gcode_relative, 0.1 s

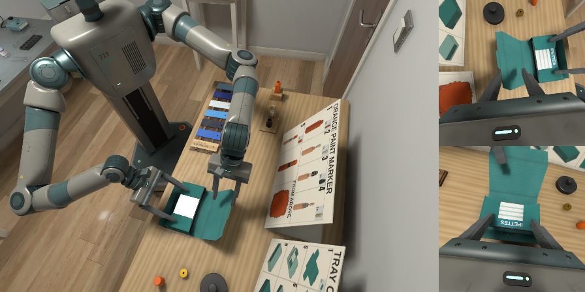R 615 -199 51, 55 30 -78, 48 -88 1, 108. L 743 -74 108, 11 -38 -92, -87 -48 9, 56. Base. Camera 975 -212 867, -44 30 -84, 69 72 -10

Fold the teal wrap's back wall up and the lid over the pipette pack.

T1 G91 G1 X0.0 Y0.0 Z0.0 A0.0 B0.0 C0.0 S107.8
T2 G91 G1 X12.1 Y3.1 Z-3.3 A-0.3 B-1.0 C0.0 S39.0
